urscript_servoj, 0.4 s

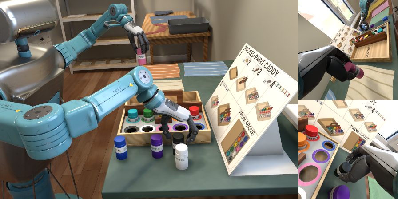R joints 110 27 -89 92 59 -75 75, 659 -86 68, 1 10 -99, 100 -8 0, 47, tips 14 16 124, 21 78 125, 4 78 125. L joints 135 97 -84 118 111 -73 -12, 456 382 211, 20 -8 -98, -79 58 -20, 30, tips 14 -22 124, 21 -67 125, 5 -67 125. Torso joints 137. Base. Camera 719 -767 518, -19 89 -42, 98 17 -7
servoj([1.9227, 0.4744, -1.5456, 1.6067, 1.0272, -1.3142, 1.3114]) # right
rq_move(131) # right
set_thumb([0.014, 0.016, 0.124]) # right
set_index([0.021, 0.078, 0.125]) # right
set_middle([0.004, 0.078, 0.125]) # right
servoj([2.3568, 1.6854, -1.4609, 2.0516, 1.9358, -1.2679, -0.2048]) # left
rq_move(176) # left
set_thumb([0.014, -0.022, 0.124]) # left
set_index([0.021, -0.067, 0.125]) # left
set_middle([0.005, -0.067, 0.125]) # left
set_torso([0.137])
set_base([0.000, 0.000, 0.0000])

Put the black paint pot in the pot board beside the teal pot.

servoj([1.9207, 0.4757, -1.5466, 1.6111, 1.0242, -1.3142, 1.3153]) # right
rq_move(153) # right
set_thumb([0.015, 0.021, 0.124]) # right
set_index([0.021, 0.073, 0.125]) # right
set_middle([0.004, 0.073, 0.125]) # right
rq_move(216) # left
set_thumb([0.016, -0.040, 0.121]) # left
set_index([0.020, -0.057, 0.122]) # left
set_middle([0.005, -0.061, 0.123]) # left
